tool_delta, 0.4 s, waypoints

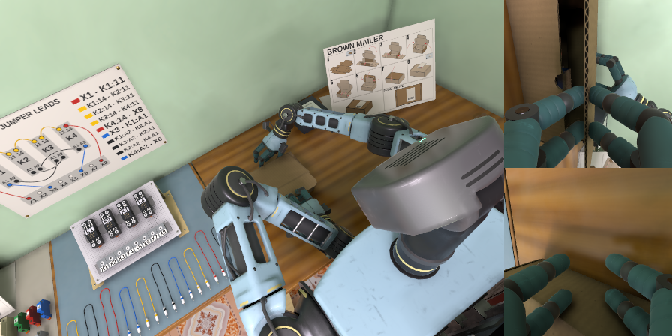R -106 837 661, -54 81 -24, 69 59 43, 30, tips 19 -23 131, 19 23 131, -19 24 131, -19 -23 131. L -9 762 456, -44 34 83, -16 -94 30, 0, tips 19 7 130, 19 -8 131, -19 -7 131, -19 7 130. Base. Camera 888, -14 79 60, 98 18 0

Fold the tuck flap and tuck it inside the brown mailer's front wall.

R499500501500500500499t500500500i500501500m500499500r500500500 L500445515504500500500t500496499i500510496m500510496r500493497 B500500500
